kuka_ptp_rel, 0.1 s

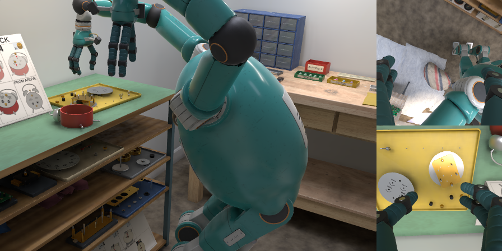R joints 139 76 -91 88 111 -96 -25, 558 -266 142, 0 -1 -100, 40 92 0, 65, tips 0 -42 145, 12 40 147, -12 40 147. L joints 78 145 -8 107 -31 115 -63, 248 362 328, 0 0 -100, 0 -100 0, 126, tips 0 75 145, 12 -74 147, -12 -74 147. Torso joints 328. Base. Camera 14 1334 559, 8 -93 -36, -99 -11 6

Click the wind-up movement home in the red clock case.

R: PTP_REL {A1 -0.80, A2 -0.64, A3 0.46, A4 0.41, A5 0.11, A6 0.84, A7 -1.84}
R: GRIP(65.7)
L: PTP_REL {A1 -0.05, A2 0.00, A3 0.03, A4 -0.01, A5 0.00, A6 -0.01, A7 0.00}
